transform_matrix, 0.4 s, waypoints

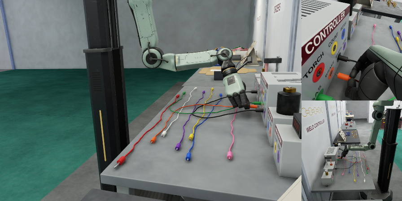R 574 -100 32, 44 6 -90, -16 -98 -14, 0, tips 22 44 129, 25 64 131, 8 54 77, -14 51 68. Base. Camera 410 -1217 364, -23 94 -25, 97 23 -5
matrix: 0.885 -0.160 0.436 0.574 -0.205 -0.977 0.058 -0.100 0.417 -0.141 -0.898 0.032; gripper: 0.000; thumb: 0.022 0.044 0.129; index: 0.025 0.064 0.131; middle: 0.008 0.054 0.077; ring: -0.014 0.051 0.068
base: 0.000 0.000 0.000

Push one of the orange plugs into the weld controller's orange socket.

matrix: 0.886 -0.136 0.442 0.584 -0.185 -0.980 0.068 -0.100 0.424 -0.142 -0.894 0.034; thumb: 0.022 0.048 0.127; index: 0.026 0.060 0.129; middle: 0.008 0.053 0.079; ring: -0.014 0.050 0.071
